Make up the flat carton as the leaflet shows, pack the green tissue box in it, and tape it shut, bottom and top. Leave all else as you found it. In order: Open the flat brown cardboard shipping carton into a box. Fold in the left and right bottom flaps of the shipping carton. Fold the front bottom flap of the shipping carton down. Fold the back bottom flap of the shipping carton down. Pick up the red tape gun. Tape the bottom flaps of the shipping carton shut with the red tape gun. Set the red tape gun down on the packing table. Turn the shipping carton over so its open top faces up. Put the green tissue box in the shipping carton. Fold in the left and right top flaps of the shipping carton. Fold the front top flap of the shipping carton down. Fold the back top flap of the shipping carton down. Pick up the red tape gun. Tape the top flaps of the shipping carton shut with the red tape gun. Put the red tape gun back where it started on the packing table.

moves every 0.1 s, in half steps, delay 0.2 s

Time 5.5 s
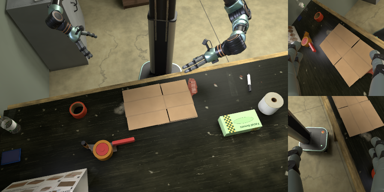C561 R420748460564577492492497400126t500425646i512574647m488574647e381699540 L556740420423564502543549575126t500575645i512426647m488426647e624727491

B522487569
B522487570
B520488564
B517490556
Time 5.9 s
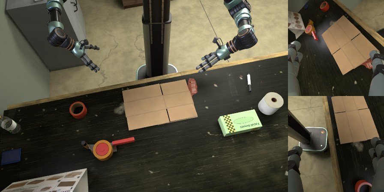C561 R430748434564577505511497401126t500425646i512574647m488574647e378699505 L571740421424564488528549582126t500575645i512426647m488426647e626727505

B513492543
B507495527
hold
hold
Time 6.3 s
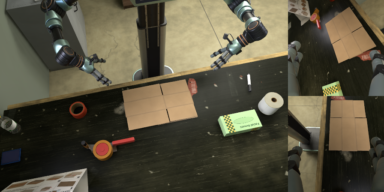C561 R443748416562577514525497403126t500425646i512574647m488574647e379698482 L584741424427564477516549586126t500575645i512426647m488426647e626727515

hold
hold
hold
hold
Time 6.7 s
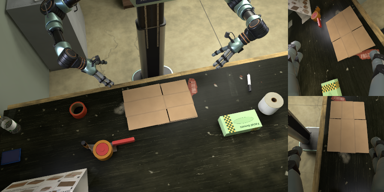C561 R444748416562577515526497404126t500425646i512574647m488574647e379699482 L585740426427564476515549586126t500575645i512426647m488426647e626727515

hold
L500498504
hold
hold
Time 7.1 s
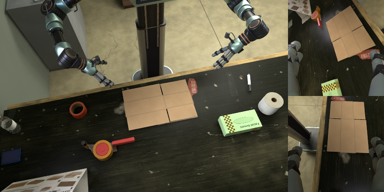C561 R444748416563577515526497404126t500425646i512574647m488574647e379699482 L585740425427564476515549586126t500575645i512426647m488426647e626727515

hold
R500504502 L500504502
R500516502e502522500 L500516500e498520498
R500530502e500536500 L500532502e500536498
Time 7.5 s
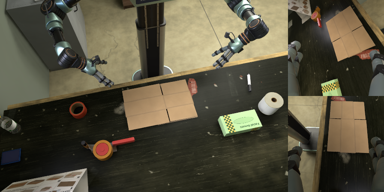C561 R444748416562577515526497404126t500425646i512574647m488574647e379699482 L585740425427564476515549586126t500575645i512426647m488426647e625727515

R500544504e502550500 L500544502e498546498
R500550502e506556501 L502550502e496546500
R500550504e506556501 L502550504e496546500
R500540504e502548500 L500542504e498544500
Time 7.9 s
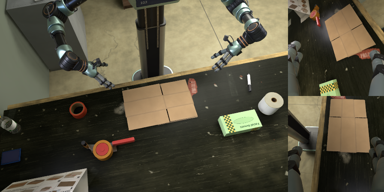C561 R444756416562577515526497404126t500425646i512574647m488574647e380709482 L585748425427564476515549586126t500575645i512426647m488426647e625736515

R500540504e502546500 L500540502e498544498
R500536502e500542498 L500538502e498542496
R500540502e502546500 L502540502e500544498
R500540502e500546498 L500540502e500544498
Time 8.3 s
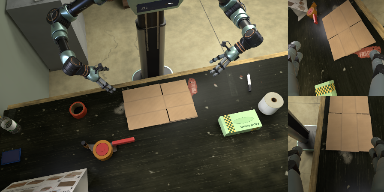C561 R444765416562577515526497404126t500425646i512574647m488574647e380718482 L585758425427564476515549586126t500575645i512426647m488426647e625744515

R500536504e500540498 L500536502e500542496
R500524504e496528498 L500526502e504536496
R500510504
hold
